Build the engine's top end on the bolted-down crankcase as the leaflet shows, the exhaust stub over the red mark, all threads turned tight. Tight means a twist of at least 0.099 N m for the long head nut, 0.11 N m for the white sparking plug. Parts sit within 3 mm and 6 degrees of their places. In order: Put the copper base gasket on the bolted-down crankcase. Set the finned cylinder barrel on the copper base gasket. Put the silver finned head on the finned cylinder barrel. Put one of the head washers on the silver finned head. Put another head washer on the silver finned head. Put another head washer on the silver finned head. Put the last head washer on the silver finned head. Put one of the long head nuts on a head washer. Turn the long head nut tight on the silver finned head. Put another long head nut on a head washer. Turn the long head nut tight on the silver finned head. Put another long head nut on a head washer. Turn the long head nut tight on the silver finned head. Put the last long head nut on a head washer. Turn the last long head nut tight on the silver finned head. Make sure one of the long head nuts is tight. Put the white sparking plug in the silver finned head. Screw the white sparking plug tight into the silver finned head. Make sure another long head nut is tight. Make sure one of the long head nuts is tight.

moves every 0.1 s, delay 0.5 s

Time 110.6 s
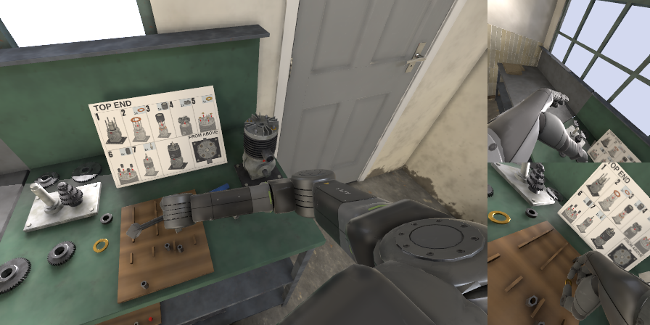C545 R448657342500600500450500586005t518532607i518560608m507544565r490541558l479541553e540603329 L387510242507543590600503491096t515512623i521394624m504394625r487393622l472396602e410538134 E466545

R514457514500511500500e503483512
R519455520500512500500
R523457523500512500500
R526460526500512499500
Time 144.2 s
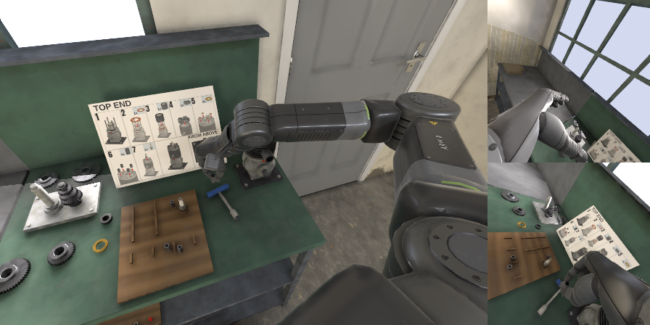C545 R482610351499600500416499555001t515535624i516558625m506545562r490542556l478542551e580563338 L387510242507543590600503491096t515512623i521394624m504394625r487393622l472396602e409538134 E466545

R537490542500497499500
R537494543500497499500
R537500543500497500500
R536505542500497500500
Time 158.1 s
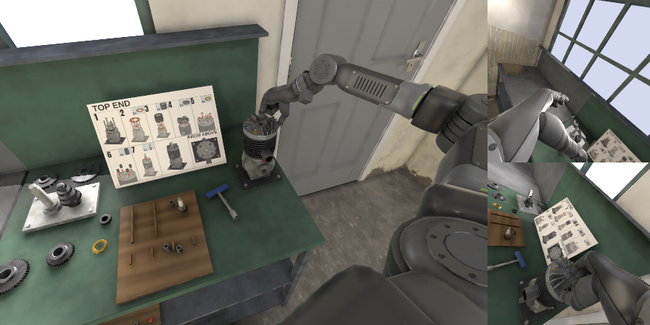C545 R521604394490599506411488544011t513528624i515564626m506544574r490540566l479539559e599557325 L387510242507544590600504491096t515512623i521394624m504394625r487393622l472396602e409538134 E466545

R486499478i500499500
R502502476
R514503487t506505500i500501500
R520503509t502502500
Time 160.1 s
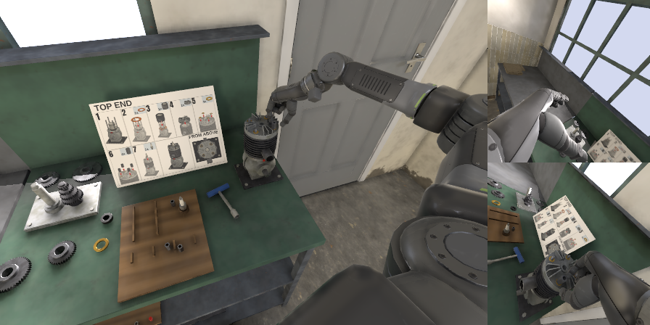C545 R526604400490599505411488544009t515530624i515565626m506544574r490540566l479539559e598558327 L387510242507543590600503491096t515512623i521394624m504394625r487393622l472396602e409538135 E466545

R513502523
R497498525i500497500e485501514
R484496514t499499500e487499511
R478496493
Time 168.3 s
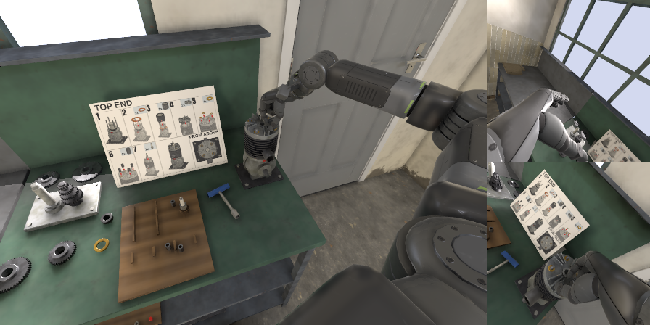C545 R522604397499600500430499571006t530535624i515568623m506544572r490540566l479539559e598556328 L387510242507543590600503491096t515512623i521394624m504394625r487393622l472396602e410538135 E466545

hold
hold
hold
hold
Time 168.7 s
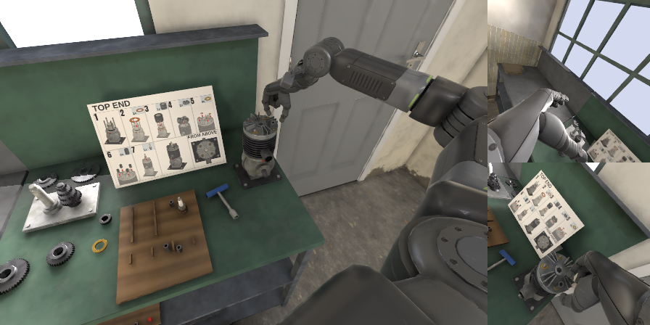C545 R524598397500600500430500571019t511523625i515570624m506544574r490540566l479539559e597555327 L387509242507544590600504491096t515512623i521394624m504394625r487393622l472396602e408538134 E466545

hold
hold
hold
hold
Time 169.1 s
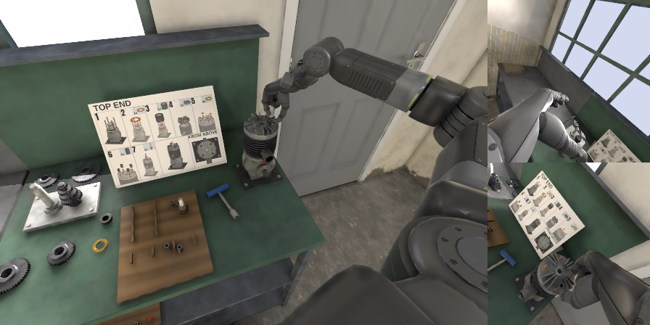C545 R524598397500600500430500571013t515529625i515570624m506544574r490540566l479539559e597555327 L387510242507544590600503491096t515512623i521394624m504394625r487393622l472396602e409538134 E466545

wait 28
R489500489500504500500t500499499i497507499
R477502477500509500500t501507498i498499498m500500498r500500498l500500499
R468505467500512500500t500497500i497504499m500500501r500501500l500500501
R464508463500514500500i498503500m500500501r500500501
R463512462500514500500m500500501r500500501l500500501
R462515462499515500500i498500500
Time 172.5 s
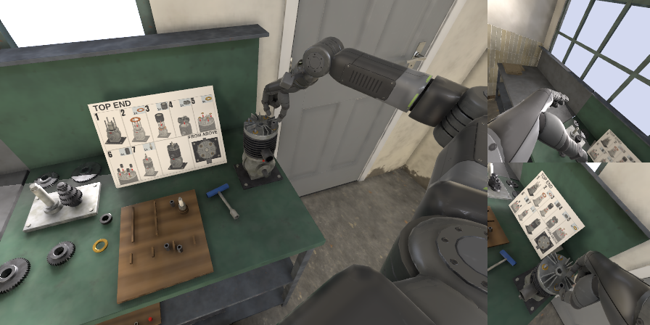C545 R524598397500600500430500571013t515529625i515570624m506544574r490540566l479539559e597555327 L387510242507544590600503491096t515512623i521394624m504394625r487393622l472396602e409538134 E466545

R463518463499515500500t501505499i499500500l500500499e474506518
R464520463499514500500t502520494i501485497m500500497r500500497l501500498
R466521464500514500500t504534487i504470491l501500497
R466524464500515500500t504534483i505466486m500500497r500500497
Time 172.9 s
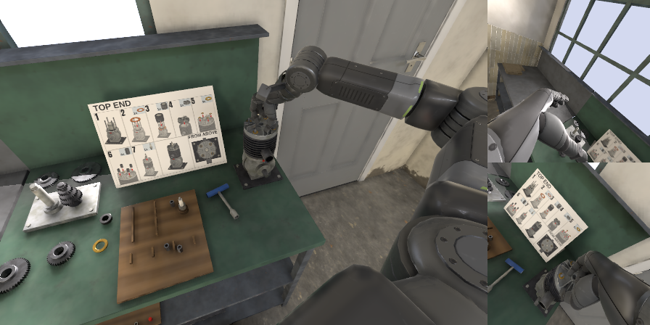C545 R512600385500600501441500581016t515528624i514575623m506544574r490540566l479539560e596556328 L387510242507544590600503491096t515512623i521394624m504394625r487393622l472396602e409538134 E466545

R466525465500515500500t502518490i502479490m500500497r500500497l501500497
R466527466499514500500t498476507i496513505m500500503r500500502l500500502
R467528467499514500500t497474507i488515505r500500502
R468530466500515500500t499473508i488519506e444525506
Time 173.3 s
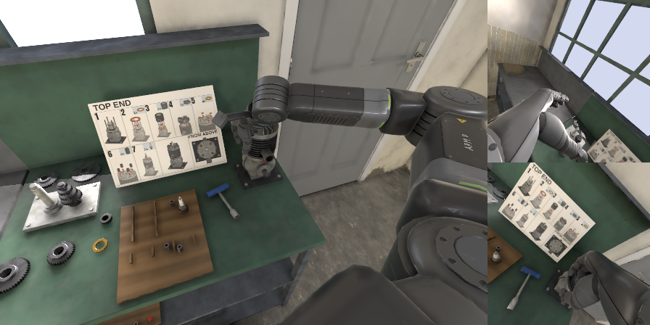C545 R497607369500600500459500591009t516533623i514572623m506544574r490540565l479539559e586559335 L387509242507544590600503491096t515512623i521394624m504394625r487393622l472396602e409538134 E466545

R469531467500515500500i494506501r500500502e444525501
R470532468500514500500t500497501
R471533469500514500500
R471534469500514500500t500501500
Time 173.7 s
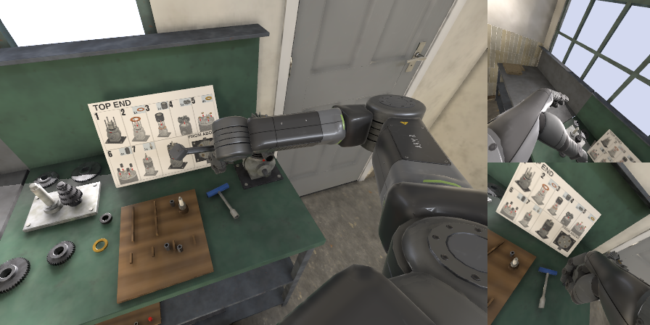C545 R484617354500600500479500598000t515552616i526551618m506543571r490540563l479539557e568567342 L387509242507544590600503491096t515512623i521394624m504394625r487393622l472396602e409538134 E466545

R471536469500515500500
R473535471500514500500e456528477
R479529477500511500500e466521479
R485521484500508500500e476515483
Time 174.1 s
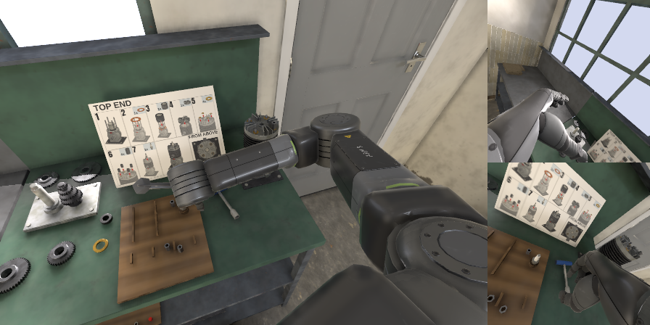C545 R471630341500600500500500600017t514525624i515570625m506543574r490540566l479539559e545578343 L387510242507544590600503491096t515512623i521394624m504394625r487393622l472396602e409538134 E466545

R493512491e488508490
R498504498500502501500
hold
hold
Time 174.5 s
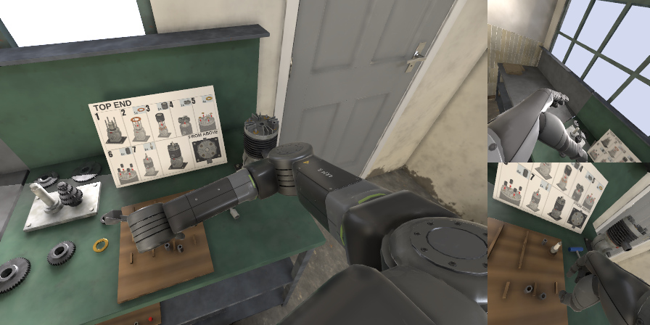C545 R459645328500600500520500598017t515526624i515571625m506543574r490540566l479539559e526591335 L387510242507544590600503491096t515512623i521394624m504394625r487393622l472396602e409538134 E466545

hold
hold
hold
R502499501
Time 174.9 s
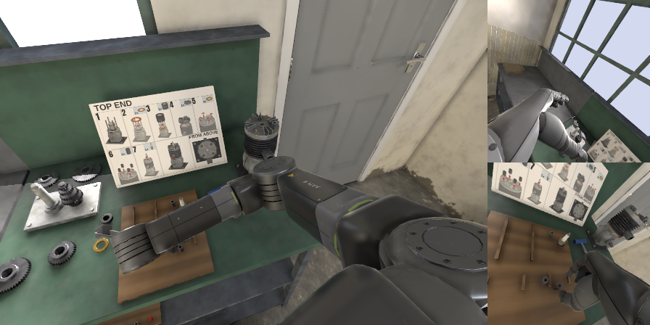C545 R455651323500600500528500596017t515526624i515571625m506543574r490540566l479539559e520596330 L387510242507544590600503491096t515512623i521394624m504394625r487393622l472396602e410538135 E466545

hold
hold
hold
hold
R500508501
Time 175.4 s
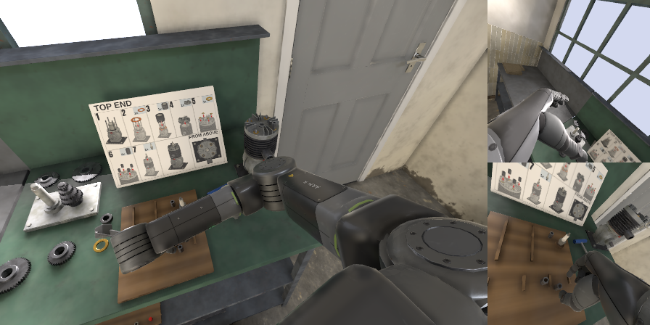C545 R455651323500600500528500596017t515526624i515571625m506543574r490540566l479539559e519596330 L387510242507543590600503491096t515512623i521394624m504394625r487393622l472396602e409538135 E466545

R501516501
R501518501499499499500
R500514501
R500511501
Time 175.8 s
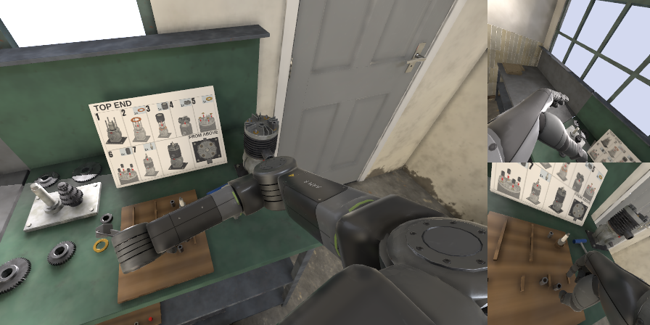C545 R455651323500600500528500596017t515526624i515571625m506543574r490540566l479539559e520596330 L387510242507544590600503491096t515512623i521394624m504394625r487393622l472396602e409538134 E466545

R501509500
R501505501
hold
hold
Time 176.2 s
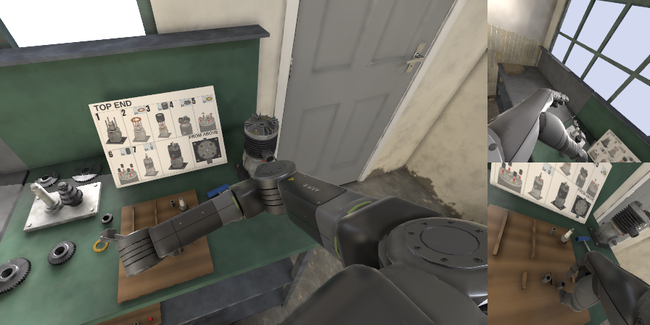C545 R455656323501600500527500596017t515526624i515571625m506543574r490540566l479539559e520598329 L387510242507543590600503491096t515512623i521394624m504394625r487393622l472396602e409538134 E466545

hold
Rt500504500i499499500
hold
Rt501504500
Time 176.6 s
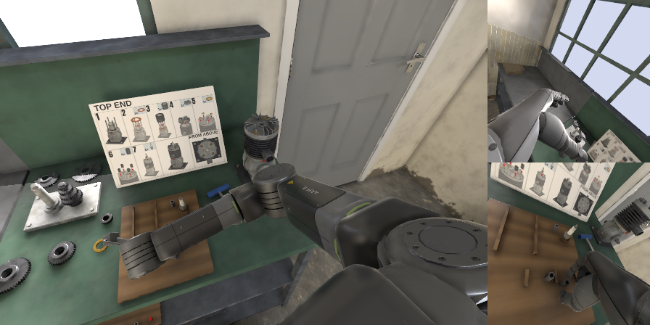C545 R455660323501600499527500596017t515526624i515571625m506543574r490540566l479539559e520599328 L387510242507543590600503491096t515512623i521394624m504394625r487393622l472396602e409538135 E466545

Rt500504500
hold
Rt500503500
Rt500503500
Rt500503500
Rt500503500
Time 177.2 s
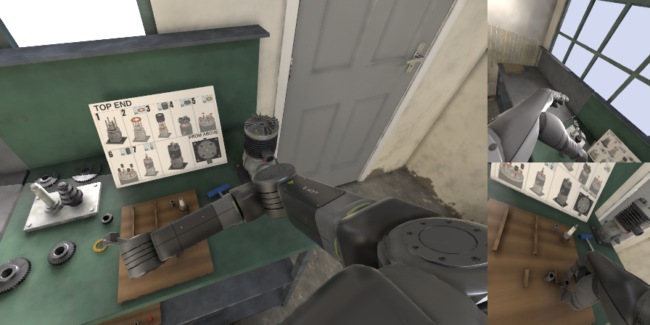C545 R455660323501600499527500596013t515529624i514570625m506543574r490540566l479539559e520599328 L387510242507543590600503491096t515512623i521394624m504394625r487393622l472396602e409538134 E466545

Rt500503500i500504500
Rt500503500
Rt500503500
Rt500503500i500503500
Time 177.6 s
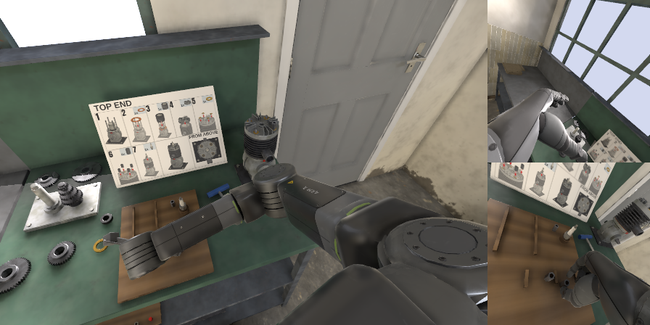C545 R455660323501600499527500596008t515534624i514570625m506543574r490540566l479539559e520599328 L387510242507543590600503491096t515512623i521394624m504394625r487393622l472396602e409538134 E466545

Rt500503500i500503500
Rt500503500i500503500
Rt500503500
Rt500501499i500498500
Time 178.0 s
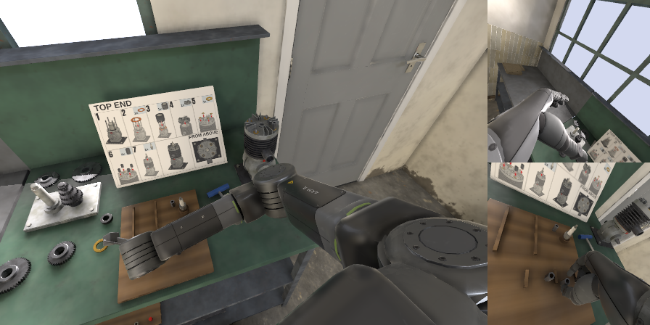C545 R455660323501600499527500596006t515537624i514574625m506543574r490540566l479539559e520599328 L387510242507543590600503491096t515512623i521394624m504394625r487393622l472396602e409538134 E466545

Rt500505498i501493499m500500498r500501498l500500499
Rt499502500i500497500m499500500r500501500l500500501
Rt500500501i500498501m500500501l500500501
Rt500499501i500498501r500500501
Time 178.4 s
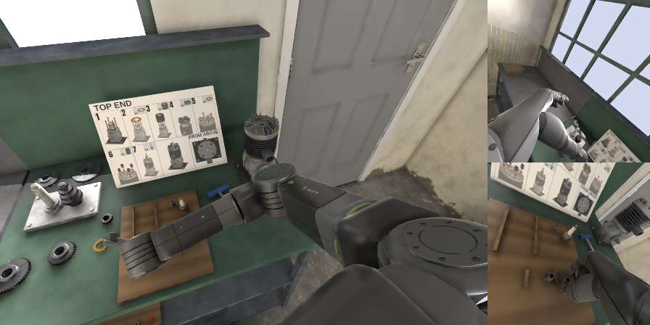C545 R455660323501600499527500596005t515541624i514577625m506543574r490540566l479539559e520599328 L387510242507543590600503491096t515512623i521394624m504394625r487393622l472396602e409538134 E466545

hold
Ri500495500
Ri500495500
Ri500495500
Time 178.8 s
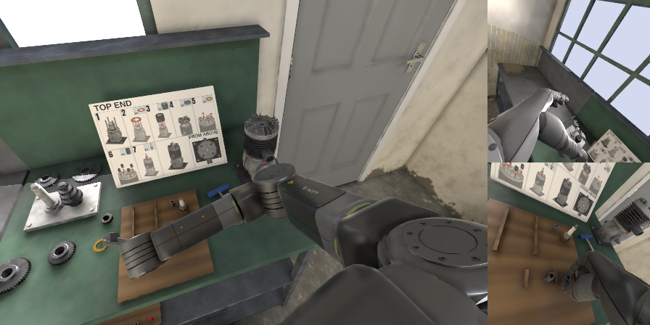C545 R455660323501600499527500596000t515544624i515573625m506543573r490541566l479539559e520599328 L387510242507543590600503491096t515512623i521394624m504394625r487393622l472396602e409538134 E466545

Rt500501499i500498499
Rt501507497i501493498m500500498r500500498l500500498
Rt501513495i501489497m500500497r500500497l501500497
R500498501t502514495i502487497m500500497r500500497
